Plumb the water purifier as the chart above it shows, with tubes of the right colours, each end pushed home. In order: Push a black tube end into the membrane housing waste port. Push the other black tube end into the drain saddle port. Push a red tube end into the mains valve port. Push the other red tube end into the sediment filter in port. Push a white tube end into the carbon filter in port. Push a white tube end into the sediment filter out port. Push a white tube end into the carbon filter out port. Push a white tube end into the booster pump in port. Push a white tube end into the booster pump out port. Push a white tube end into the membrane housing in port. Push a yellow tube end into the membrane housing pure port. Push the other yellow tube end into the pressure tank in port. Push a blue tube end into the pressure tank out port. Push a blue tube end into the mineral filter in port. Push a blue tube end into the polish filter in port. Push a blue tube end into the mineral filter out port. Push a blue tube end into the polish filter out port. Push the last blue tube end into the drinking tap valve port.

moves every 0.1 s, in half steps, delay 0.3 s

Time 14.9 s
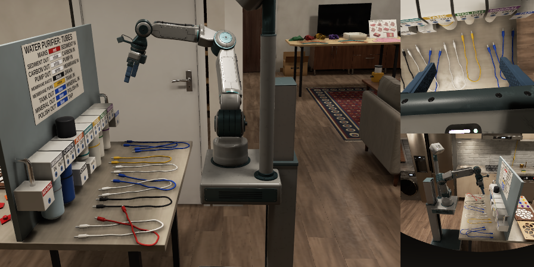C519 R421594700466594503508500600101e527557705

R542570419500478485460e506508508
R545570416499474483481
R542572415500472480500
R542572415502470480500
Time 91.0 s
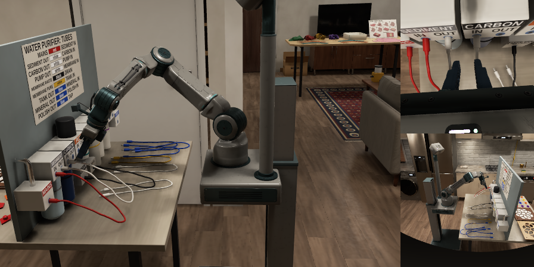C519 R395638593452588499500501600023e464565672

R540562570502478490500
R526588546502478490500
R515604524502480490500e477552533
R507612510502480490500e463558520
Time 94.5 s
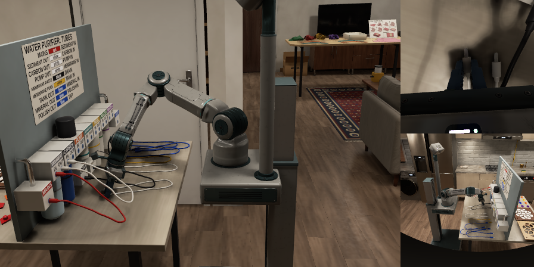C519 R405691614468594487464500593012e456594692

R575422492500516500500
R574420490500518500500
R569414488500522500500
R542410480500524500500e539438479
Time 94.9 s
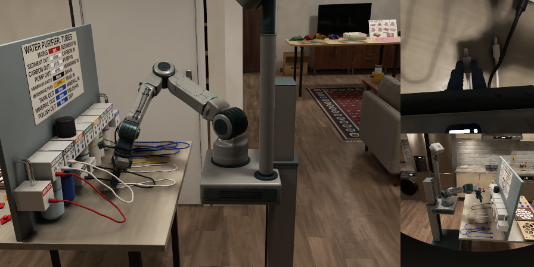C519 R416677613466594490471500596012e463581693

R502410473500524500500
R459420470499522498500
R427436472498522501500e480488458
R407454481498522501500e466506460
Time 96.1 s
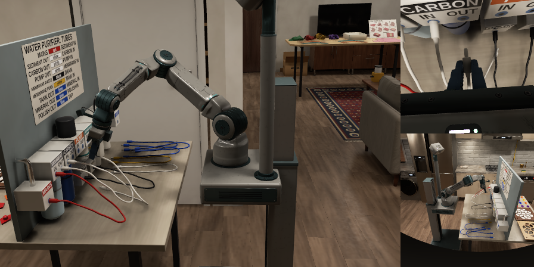C519 R394647606465594503508499600012e459573676

hold
R500498500
hold
hold
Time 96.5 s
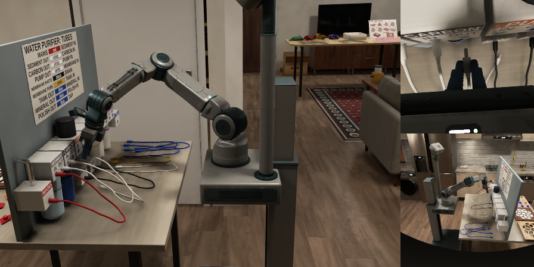C519 R390647606464593504508499600012e458574676

hold
hold
R494500500499500498500
R486500502498500496500
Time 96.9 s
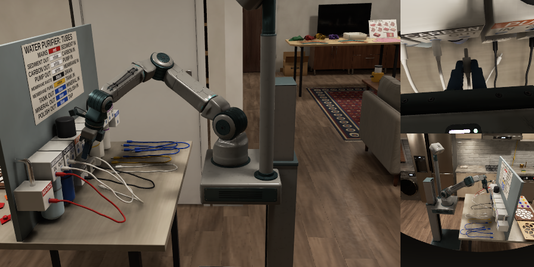C519 R390647606464593504508499600012e458574676

R481502501
R483502501
R485500500
R483498501
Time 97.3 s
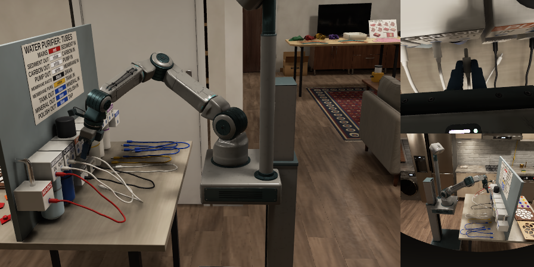C519 R388647606466594503508500600012e457575675

R479498502
R479500502
R476500504e489514494
R476500504e490514496
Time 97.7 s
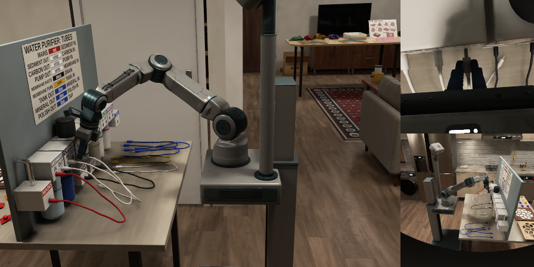C519 R385647606466594503508500600012e456577674

R477500503
R484500503
hold
hold
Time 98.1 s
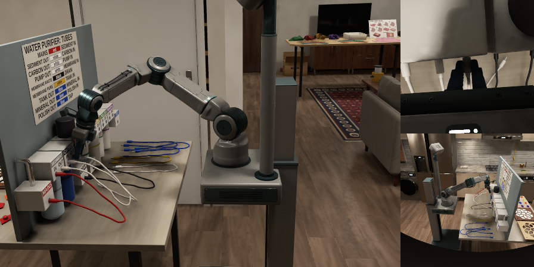C519 R382647606467594503508500600012e454579673

R496500502
R503500501
R504500500501502502500
hold
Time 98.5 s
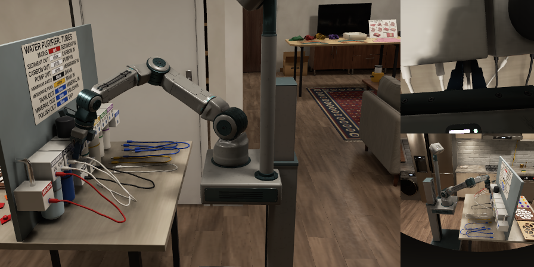C519 R381647606467594503508500600012e454579673

hold
R504500500500500500514
R504500500500500500511
hold
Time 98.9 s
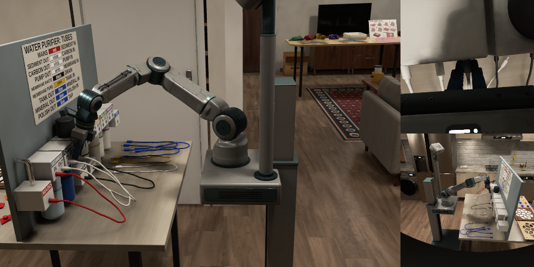C519 R382647606466594503509500600012e455578674

hold
R500496500
R509478501
R518458507
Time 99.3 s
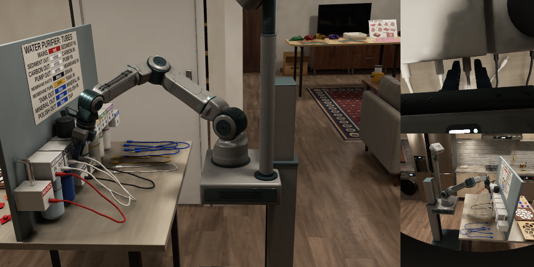C519 R382647606466594503508500600023e455578674

R535450531499506503500e538466529
R546458557499512503500e553464547
R551482580499518503500e563466556
R547508586501520502500e559472553
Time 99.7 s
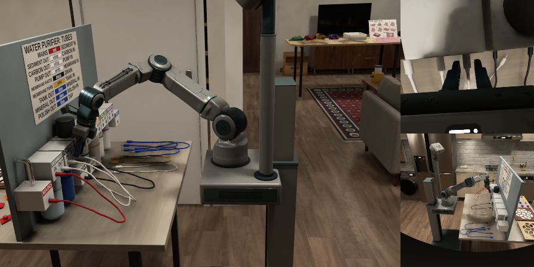C519 R384643607466594503509500600023e457575674

R540542579502524504500e544486542
R529568564502526504500e522498527
R519590544502526504500e498512512
R511596530502524504500e480520500
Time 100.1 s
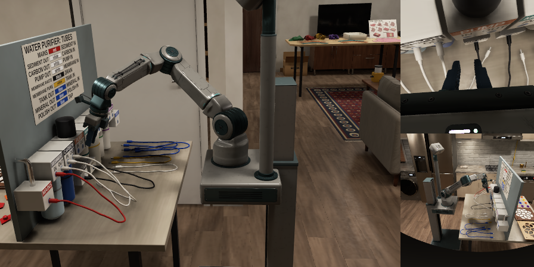C519 R394640623464593507521500598023e470568686

R506602519501524502500e467528494
R503600518501522502500e461536490
R498594516501520502500e460540493
R497584512501516502500e463542494
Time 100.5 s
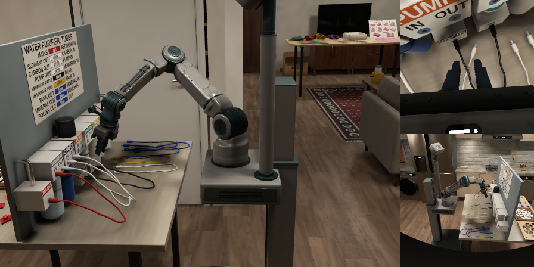C519 R398655631463592514536500593023e469570688

R495570509501510502500e467538494
R493554505501506502500e475532497
R494530502
hold
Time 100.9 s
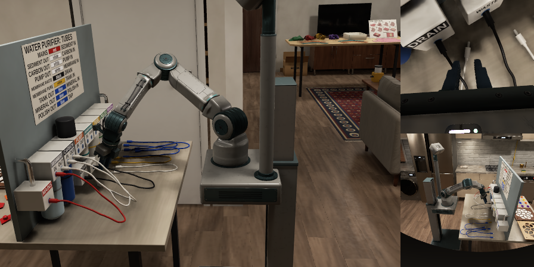C519 R398674634465592519549500587023e462578686

hold
hold
hold
R484514509
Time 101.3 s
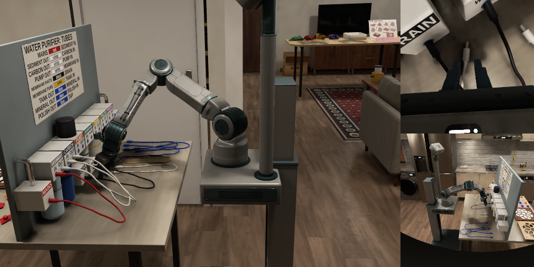C519 R397681635465591521551500586023e458582686

R470528517500498500500
R472540516
R484536509
R494522502
R498508501
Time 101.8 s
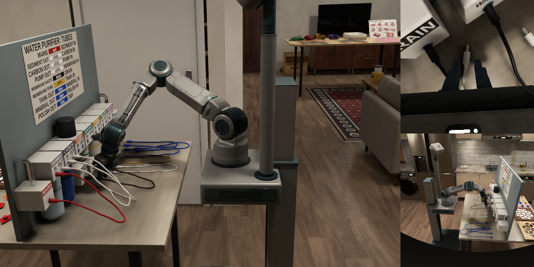C519 R393685637465591520551500586023e456586686

hold
hold
hold
R500502500
